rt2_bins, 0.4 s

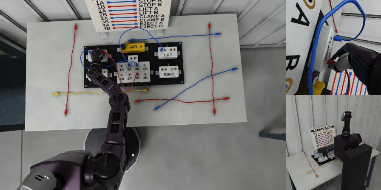R 652 -67 916, 57 -55 -61, 71 71 1, 2, tips 12 29 104, 13 49 106, 6 38 53, -8 36 47, -18 36 43. Base. Camera 255 -300 2113, 11 0 -99, -4 -100 -1

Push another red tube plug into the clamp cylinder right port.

0 129 129 131 128 128 128 255 123 108 137 124 149 138 128 128 128 128 128 128 128 128 128 128 128 128
